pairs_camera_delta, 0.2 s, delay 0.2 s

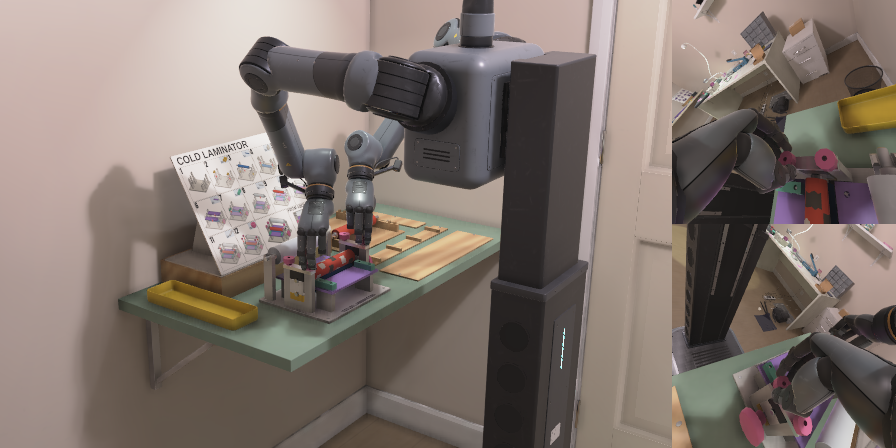R 69 30 2101, 0 95 31, -12 31 -94, 15, tips 17 31 123, 25 62 123, 6 63 123, -13 41 57. L -60 81 1941, 0 95 31, 11 -30 95, 17, tips 17 -30 123, 25 -64 125, 6 -62 124, -13 -41 58. Base. Camera 799, 0 -95 -31

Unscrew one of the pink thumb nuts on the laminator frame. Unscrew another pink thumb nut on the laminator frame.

R: position x=-2 y=+0 z=-2 rotation rx=-0.1 ry=-48.8 rz=-15.9 grip=-15 thumb thumb_x=+2 thumb_y=+29 thumb_z=-12 index index_x=-1 index_y=-13 index_z=-5 middle middle_x=+0 middle_y=-13 middle_z=-6 ring ring_x=+0 ring_y=+1 ring_z=-1 | L: position x=-1 y=+1 z=-2 rotation rx=+0.3 ry=-48.7 rz=-15.7 grip=-16 thumb thumb_x=+4 thumb_y=-31 thumb_z=-13 index index_x=-1 index_y=+18 index_z=-6 middle middle_x=+0 middle_y=+15 middle_z=-7 ring ring_x=+0 ring_y=-1 ring_z=-1 | base forward=+0 left=+0 turn_left=+0.0
